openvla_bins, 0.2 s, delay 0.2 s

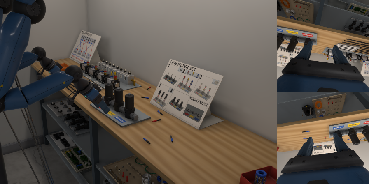R -167 70 1356, 46 65 60, -58 -29 76, 68. L -424 -58 1689, 47 65 60, -58 -29 76, 68. Base. Camera 711, 0 -94 -35

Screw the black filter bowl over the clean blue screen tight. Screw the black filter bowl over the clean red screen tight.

128 128 127 128 128 128 184 128 128 128 128 128 128 183 128 128 128
